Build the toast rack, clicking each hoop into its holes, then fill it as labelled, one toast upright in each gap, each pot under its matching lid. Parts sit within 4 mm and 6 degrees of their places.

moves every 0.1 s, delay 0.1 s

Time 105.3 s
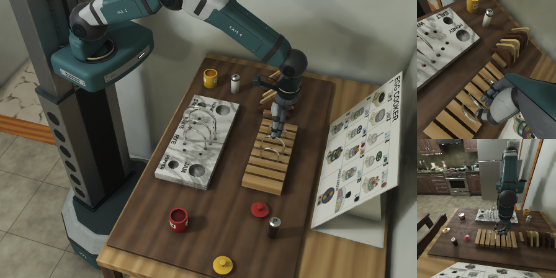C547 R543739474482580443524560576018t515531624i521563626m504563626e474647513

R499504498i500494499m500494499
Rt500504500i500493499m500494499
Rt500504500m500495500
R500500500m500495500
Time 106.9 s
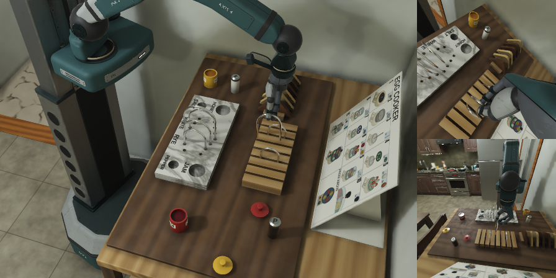C547 R535717478482580443525560576000t515538624i521553626m504553625e463631518

R471464519500501500500
R468472521
R463482524500501501500
R459490526
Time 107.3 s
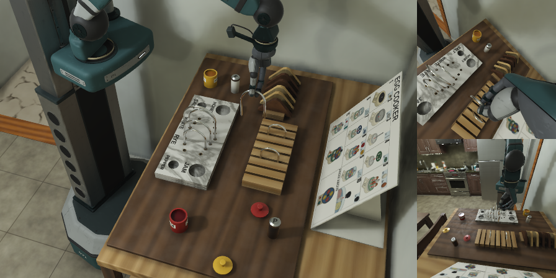C547 R524706486482580443526560575000t515538624i521553626m504553625e453620523

R457496528500502501500
R455499529
R457503528
R461508526
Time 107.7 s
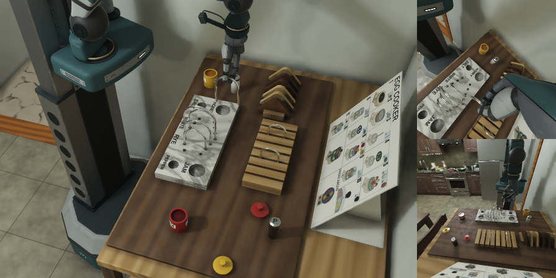C547 R503705499481580443527560575000t515538624i521553626m504553625e433608532

R470518520500501501500
R479528514
R489539507500501500500
R495545502500501500500
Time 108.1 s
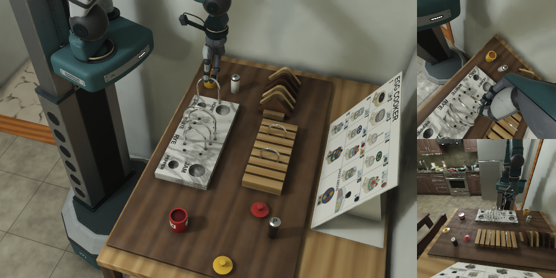C547 R493716506480580443528560575000t515538624i521553626m504553625e430607534

R499543500
R500537500500501500500
R500527500
R500517500
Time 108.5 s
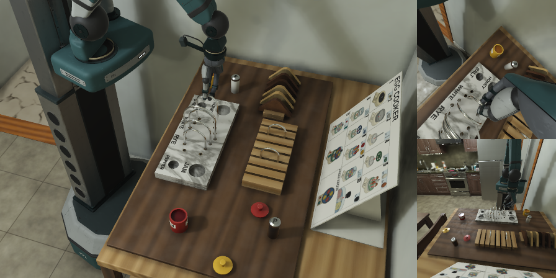C547 R493732506479580444529560575000t515538624i521553626m504553625e439610531

R500510500
R500505500
hold
hold
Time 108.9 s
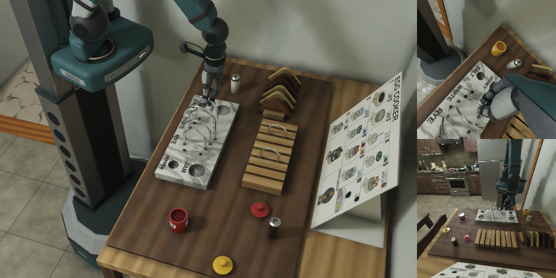C547 R493735506479580444529560575000t515538624i521553626m504553625e441611531

hold
R500500500
hold
hold
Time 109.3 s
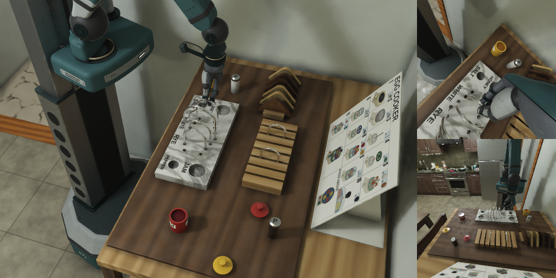C547 R493735506479580444529560575000t515538624i521553626m504553625e441611531

hold
R499500500
R498500500
R497500499500499500500
R496499499m501500500
R496499499500499500500
